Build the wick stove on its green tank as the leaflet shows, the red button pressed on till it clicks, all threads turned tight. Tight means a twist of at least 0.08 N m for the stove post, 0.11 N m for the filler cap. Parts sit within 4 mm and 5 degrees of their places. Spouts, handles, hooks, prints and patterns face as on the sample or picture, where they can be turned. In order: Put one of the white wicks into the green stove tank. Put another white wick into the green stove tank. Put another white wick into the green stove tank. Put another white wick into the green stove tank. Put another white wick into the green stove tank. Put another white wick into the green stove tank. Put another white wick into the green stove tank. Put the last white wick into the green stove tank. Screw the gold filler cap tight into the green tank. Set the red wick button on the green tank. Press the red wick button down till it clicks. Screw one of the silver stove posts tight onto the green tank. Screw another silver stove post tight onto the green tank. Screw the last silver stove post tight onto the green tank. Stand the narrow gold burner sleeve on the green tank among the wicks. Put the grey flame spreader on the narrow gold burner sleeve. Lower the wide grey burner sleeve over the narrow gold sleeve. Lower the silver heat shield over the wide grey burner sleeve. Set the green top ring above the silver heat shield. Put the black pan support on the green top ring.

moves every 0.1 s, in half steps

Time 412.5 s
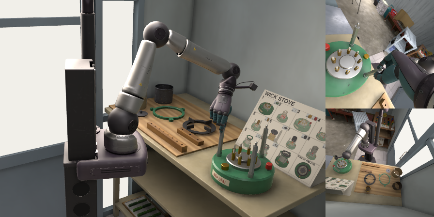C522 R569648570500600500466500406008t517530624i516562625m507545563r490543556l478542551e497561583

R501500496500390498500t498495500i499506500m500497504r500499502l500499504
R501500496500362500500t498497500m500499507r500498506l500499503
R500500498500348500500t499499500m500500504r500499504l501499506
R500502500500342500500m500500503r500497504
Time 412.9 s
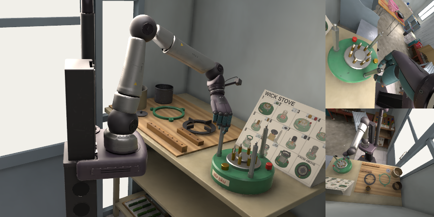C522 R569648570500600500536501407014t516526624i515567625m507543569r490541561l478540556e485554571

R500502500500344498500m500500502r500498503l501499504
R498502502500354498500r500499503l500500502
R498500502498368498500m500500502r500500502l500500501
R498500502498384498500m500500502r500500502l500500501
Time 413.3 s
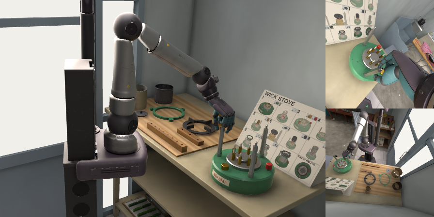C522 R569648570499600500587501451014t516526624i515567625m507543570r490539564l478539559e473551554

R500500500500404498500m499500502r500500502
R500500498501422496500m499500502r500501501
R500500498501434496500m500500502r500501501
R500500498500440498500m500501502
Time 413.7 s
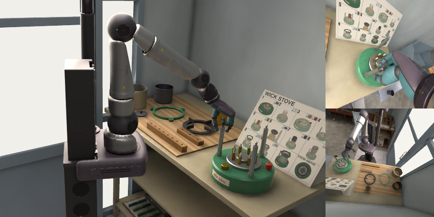C522 R569648570499600500600501497013t516526624i515567625m506542573r490540565l479539560e468551549

R500500498500442498500
R500500498500442500500
R500500498500440498500
R500500498500440498500
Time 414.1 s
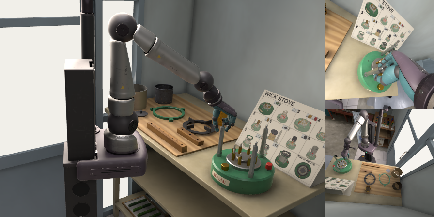C522 R569648570499600500595501532014t516526624i515567625m506543574r490540566l479539560e469551550

R500500500500438498500
R502500500500440498500
R502500500500428498500e550504565
R502500500500410498500
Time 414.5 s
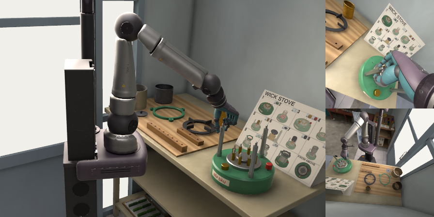C522 R569648570499600499578501563014t516526624i515567625m506543574r490540566l479539560e474551555

R502500502502396498500
R502500500502418498500
R500502500502450498500
R498502498
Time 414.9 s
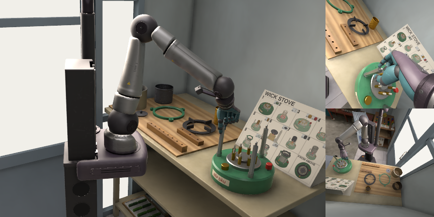C522 R570648571500600500547500588014t516526624i515567625m506543574r490540566l479539560e486553566

hold
hold
hold
R498502498500502500500t499504500i500496500
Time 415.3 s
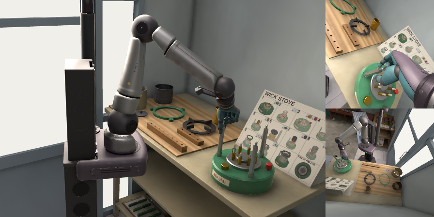C522 R569648571500600500544500590014t516526624i515567625m506543574r490540566l479539560e487554567

R498502498500504500500
R498500498500508500500t499504500i500496500
R498500498500512500500t500504500i501495500
R498500500500518500500
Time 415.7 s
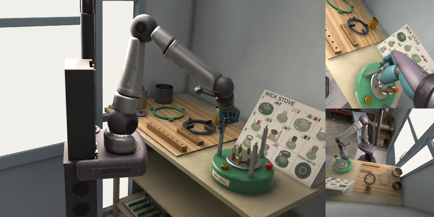C522 R569647570500600500548500587006t515531624i516562625m506543574r490540566l479539560e486553566

R498502500500526500500t500504500i500495500
R498502500500538500500t500504500i499500500
R498502498502552500500t501509497i501490497m500500499r500500499l500500499
R498502498500560498500t503520493i504480492m500500497r500500497l500500497
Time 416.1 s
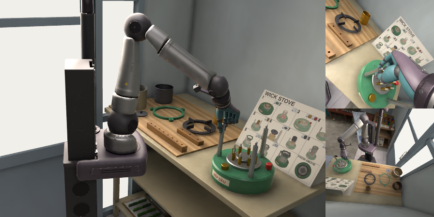C522 R569648570500600500566500575004t514533624i515560625m506543574r490540565l478539559e481552563

R498502498500566500500t505528487i506471486l501500497
R498502498500568500500t504527489m500500497r500500497
R498502498500568500500t505527488i505471486m500500497r500500497l501501498
R498502498500564498500i506472487m500500497l501500498
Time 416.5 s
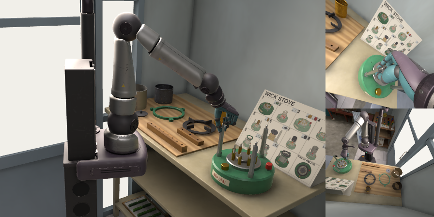C522 R569648570499600500589501546002t514535624i516560625m506544570r490540562l479540556e472551554

R500502498500562498500m500500497r500500497l500500498
R500500498500560498500m500500497r500500497l500500498
R501500496500558498500
R501500496500560498500m500500497r500501498l500501498
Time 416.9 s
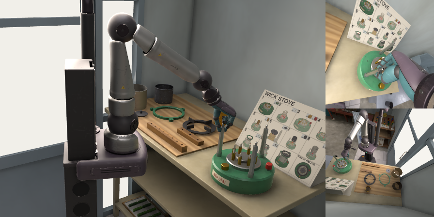C522 R569648571500600501599500516002t511535623i516560625m506544567r491540559l479540554e469551548

R501502496498562500500
R501502494498566500500t509527489m500500497r499501498l500501498
R501500494498568500500
R500500492498564498500t512527488m500501498r499501499
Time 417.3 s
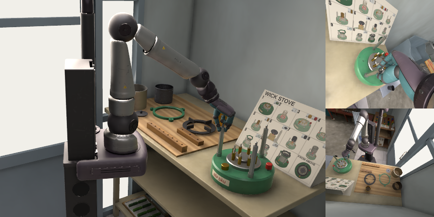C522 R569648571500600501598500482002t509535623i516559625m507544563r490541557l478541552e469551550

R500500492498552498500
R498500491498540500500
R498500491498530502500t515528488i505474488r500502499l500501499
R496500491500526502500
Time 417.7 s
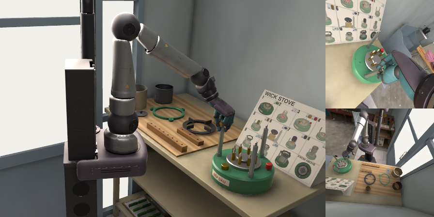C522 R570648571501600500592499462002t507534623i517558625m507545563r490542556l478542551e471551552

R498500498500494500500
Rt518529488
hold
hold
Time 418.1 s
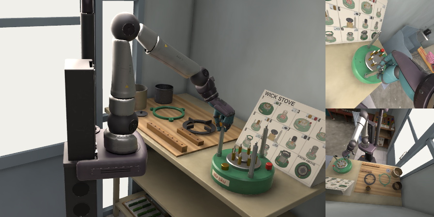C522 R570648571501600501594499466002t508534623i517558625m507545563r490543556l478542551e471551552

R498502498
Rt512518494i502484494
R498500498t502503499i500497499
R498498498t500498500i500502500
Rt500496500i499504500
R498492498t502492500i499507500m500500502r500499501l500499501
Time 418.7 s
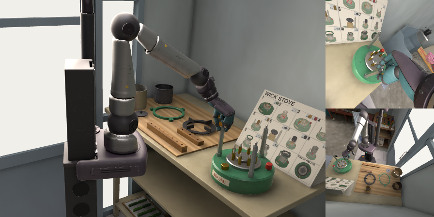C522 R570648571501600500594499466006t507532623i517561625m507545563r490543556l478542551e471551552

R498476498t505492501i498508500m500499506r500499502l501497503
R498456498t506496501m500498507r500498506l500499504
R498434498i499502500m500499507r500499504l501498504
R498426500t503501500m500500506r500497504l501499505
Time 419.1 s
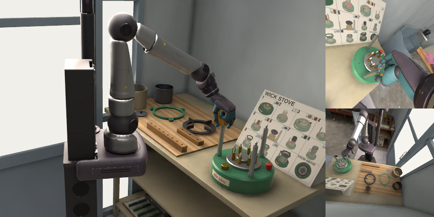C522 R570643571501600501594499466016t513525624i516568625m507543569r490541560l478540554e468551549

R498436500m500501503r500499505l500500503
R498456500i499499500m500500502l500500503
R498478498m500500502r500501503
hold
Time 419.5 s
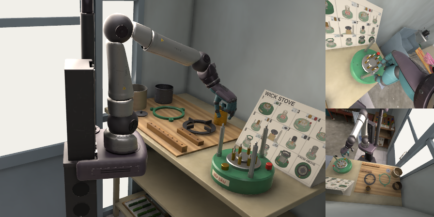C522 R570633571501600500594499466014t515526624i515567625m507543573r490540565l478539558e466551545

Rr500500501l501500501
hold
hold
B499502500
B496511500
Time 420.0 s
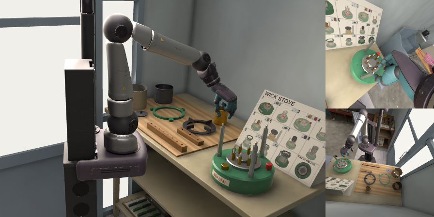C522 R570633571501600500594499466014t515526624i515567625m507543574r490540566l479539559e465551545

B491524500
B486538499
B482549499
B479555499
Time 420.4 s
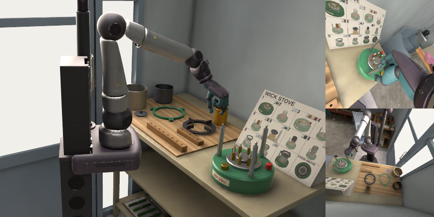C522 R563633580501600501594500466014t515526624i515567625m507543574r490540566l479539559e457551557

B479557500
B480554500
B482548499
B486537499
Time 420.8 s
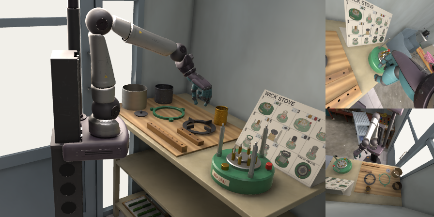C522 R549633602501600500594499466014t515526624i515567625m507543574r490540566l479539559e444551578

B491524500
B497510500
hold
hold
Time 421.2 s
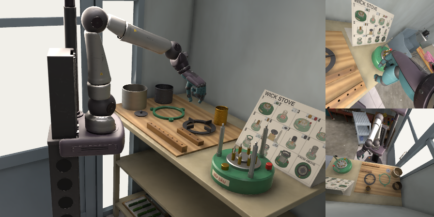C522 R544633609501600500594499465014t515526624i515567625m507543574r490540566l479539559e440551584

hold
hold
hold
hold
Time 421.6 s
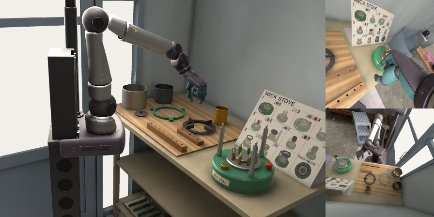C522 R545633609501600500594499465014t515526624i515567625m507543574r490540566l479539559e440551583

hold
R503490505500494500500t500494500i500506500
R508482514500488500500t500482500i500518500
R521482539500476500500t501472500i500528500
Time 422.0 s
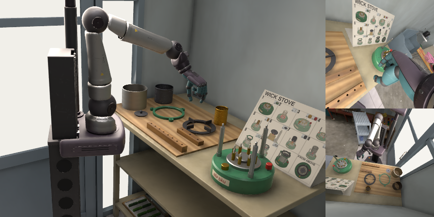C522 R545632609501600500594499467018t514523624i515570625m507543575r490540566l479539559e440551583

R536492564500464500500
R552510590500452500500
R561524606500446500500
R566536613500440500500t500499500
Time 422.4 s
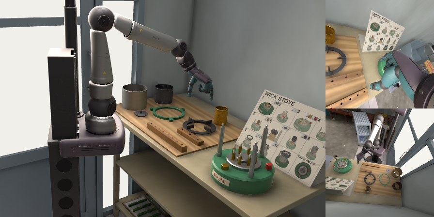C522 R550631620500600500599500486057t515498624i515596626m507543575r490540566l479539559e446551591

R567542615500440500500
R567544615500438498500
R567546615502438498500
R567546615502438498500
